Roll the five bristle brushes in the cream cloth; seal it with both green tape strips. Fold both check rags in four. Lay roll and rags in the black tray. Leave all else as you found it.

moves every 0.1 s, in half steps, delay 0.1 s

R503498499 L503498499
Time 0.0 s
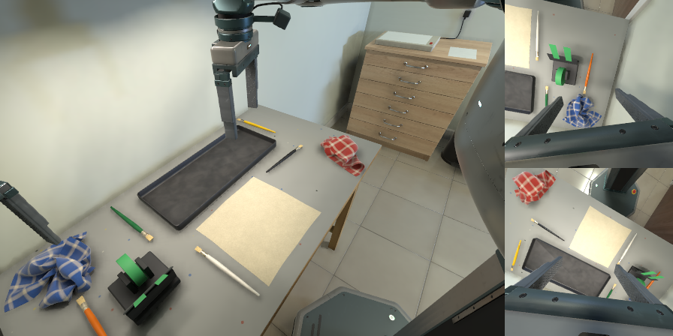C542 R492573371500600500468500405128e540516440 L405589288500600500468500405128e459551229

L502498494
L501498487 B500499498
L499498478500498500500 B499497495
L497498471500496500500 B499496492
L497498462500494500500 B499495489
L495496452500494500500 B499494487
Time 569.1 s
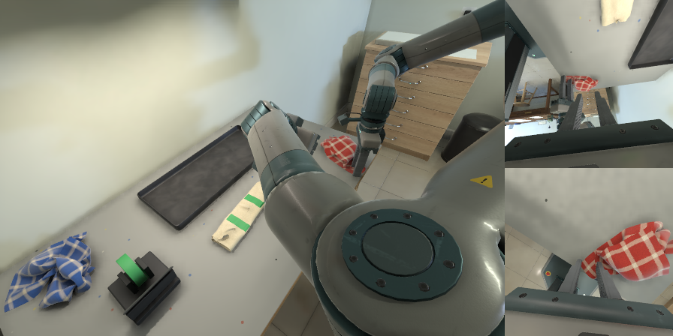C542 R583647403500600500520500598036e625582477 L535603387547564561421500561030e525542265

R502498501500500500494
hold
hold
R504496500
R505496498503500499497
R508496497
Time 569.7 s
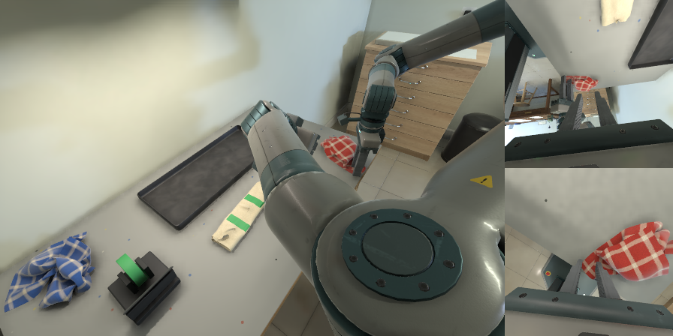C542 R583647403500600500520500598032e625582477 L535603387547564561421500561030e525542265

R506498496504500500500
R505500498
R505502498
R504502500
hold
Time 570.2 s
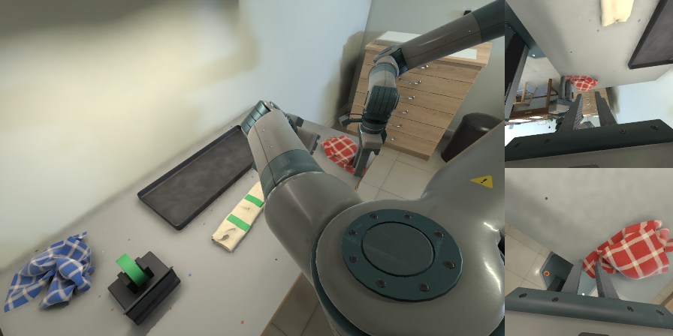C542 R584647402500600502520498598029e624582476 L535603386547564561421500561030e525542265

R502500501
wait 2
R503502499
R502506501
R502510501
R502510501
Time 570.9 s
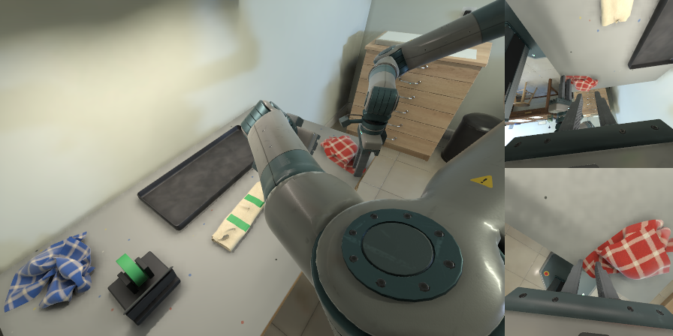C542 R584648402500600502520498598030e624582476 L535603387547564561421500561030e525542265

L502498501
R502506501
R502506501500500500493
R504506502
R504504502500500500493
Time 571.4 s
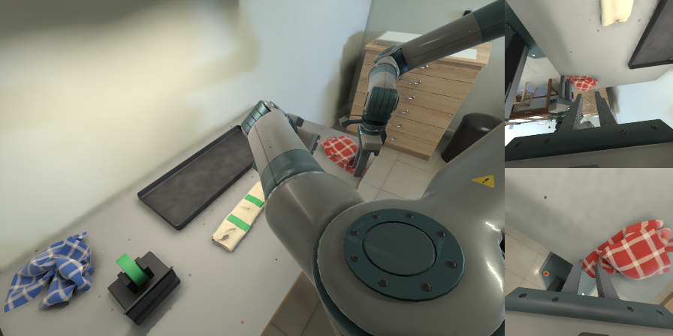C542 R584648403500600502520498598025e624582476 L535603387547564561421500561030e525543265

R504504502
R504504502497500501497
R503506503
R503506503497500501494
R505504504
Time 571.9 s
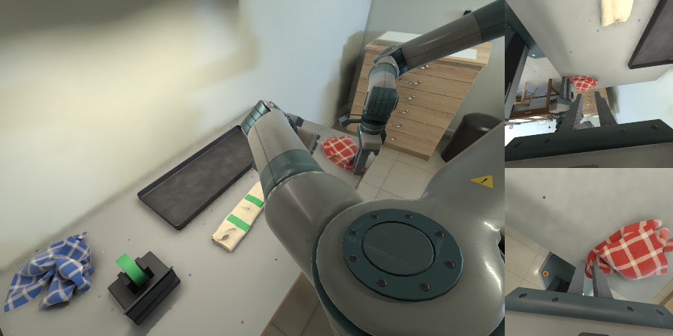C542 R584648403500600502520498598016e624582476 L535603387547564561421500561030e525542265

R505504504500500500497
R505506504
R505506504500500500497
hold
R504506506
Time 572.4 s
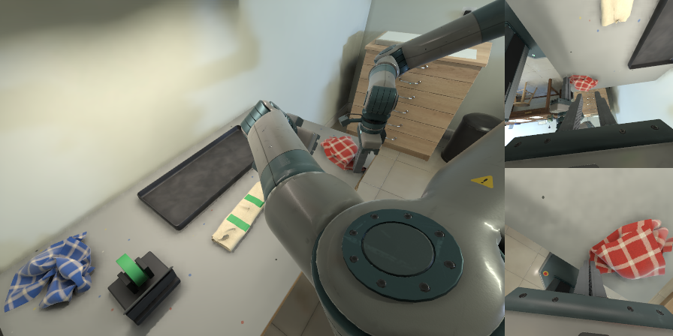C542 R584648404500600502520498598002e625582477 L535603386547564561421500561030e525542265

R504506506
hold
R504506506500500500490
hold
hold
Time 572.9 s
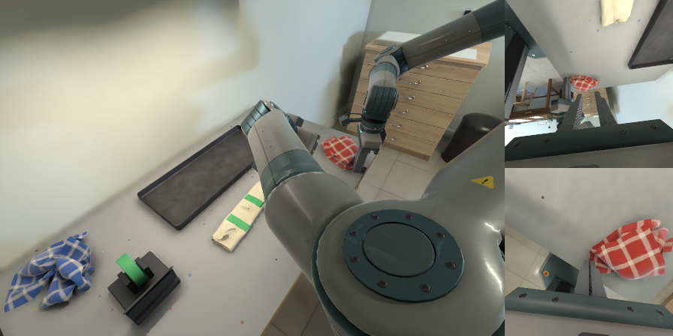C542 R584648404500600502520498598002e625582477 L535603386547564561421500561030e525542265

R505508504
hold
R505506504
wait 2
R505502504
R504496506
R502482505501498498500
R500468504500494500500
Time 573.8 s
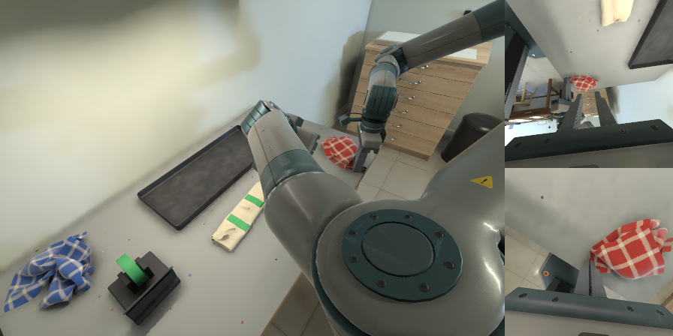C542 R584647404500600502520498598002e626582478 L535603387547564561421500561030e525542265

R499450506500490500500
R499438508500488500500
R497426516500486500500
R497420518500482500500
R494418524500478500500e478432530
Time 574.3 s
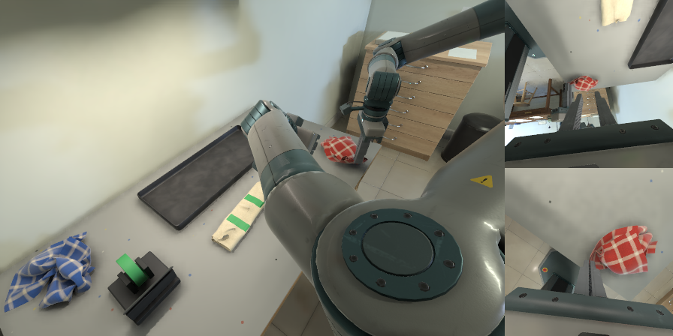C542 R584637406500600502514498599002e623576480 L535603387547564561421500561030e525542265

R495418526500476500500e472408536
R494420530500474500500e477404538
R495422533502472501500
R494422534502472501500
R495422537502470501500
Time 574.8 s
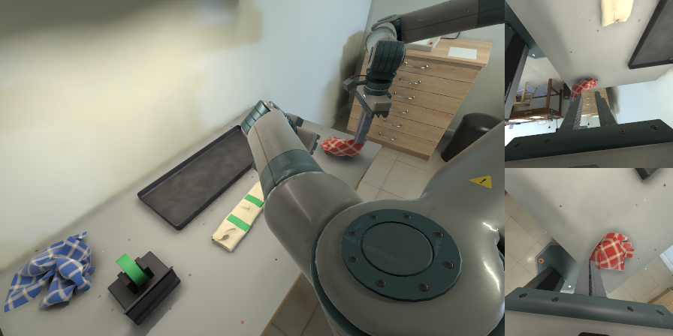C542 R582620412499600502496498600002e618559487 L535603387547564561421500561030e525542265

R495422537502468501500
R495422537502468501500
R493422536502468501500
R492422534503468499500
R492422534504468500500e504408526
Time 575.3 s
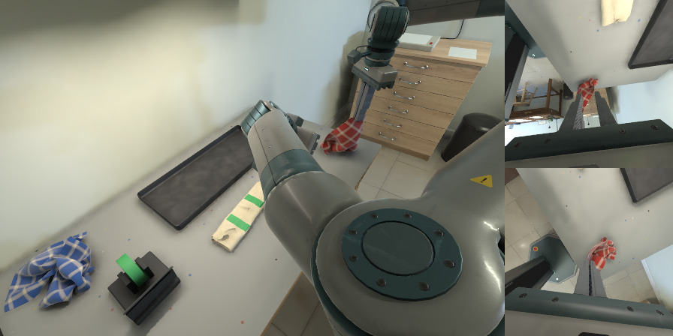C542 R580603420497600503473496596002e619545494 L535603387547564561421500561030e525542265

R491420531504468500500e502398520
R491420531504468502500e507406518
R492420529502468501500
R491420531502468501500
R491420531502468501500
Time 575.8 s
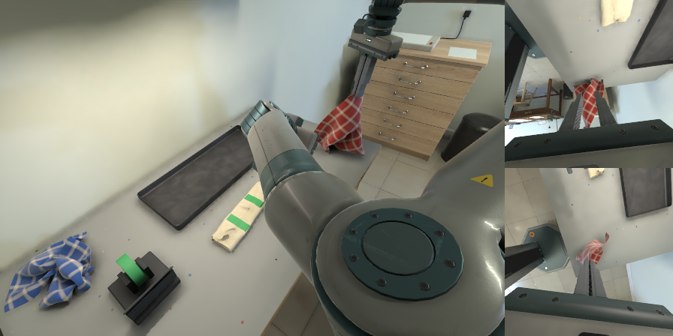C542 R577586427496600505450494586002e620526498 L535603386547564561421500561030e525542265

R490418528502468501500
R491420527503468499500e513428506
R492422525504468500500e515416504
R492428523504472500500e517424505
R495438517502476501500
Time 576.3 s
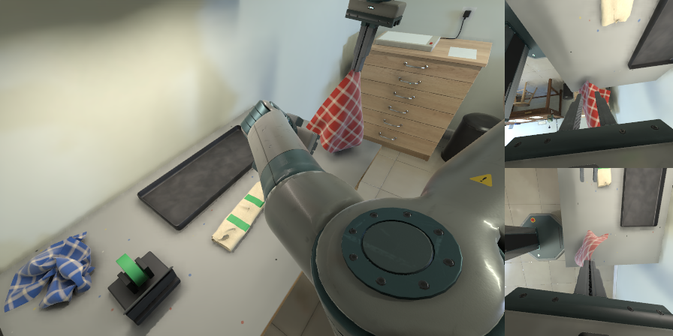C542 R574569433495600505431493572002e623512500 L535603387547564561421500561030e525542265

R496450515502482501500
R497466512502486501500
R499478508502490501500
R501488503
R502494501
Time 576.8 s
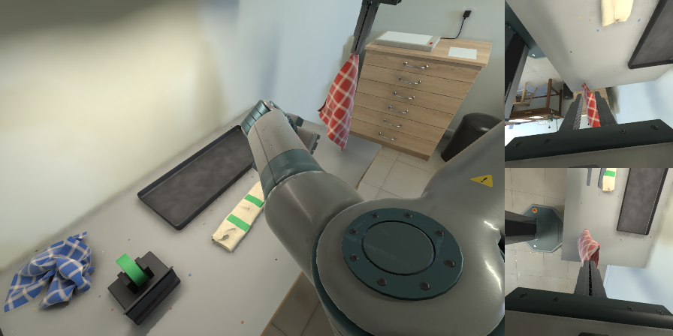C542 R573559436494600506421491561002e625504501 L535603387547564561421500561030e525542265

hold
hold
hold
hold
hold
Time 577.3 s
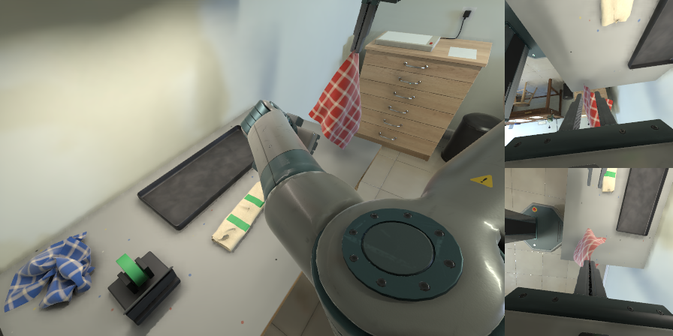C542 R573558436494600506421491561002e625504501 L535603387547564561421500561030e525542265

hold
hold
hold
hold
hold
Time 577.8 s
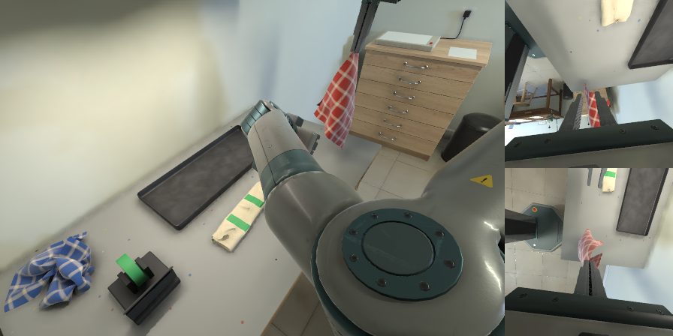C542 R573558436494600506421491561002e625504501 L535603387547564561421500561030e525542265

hold
hold
hold
hold
hold
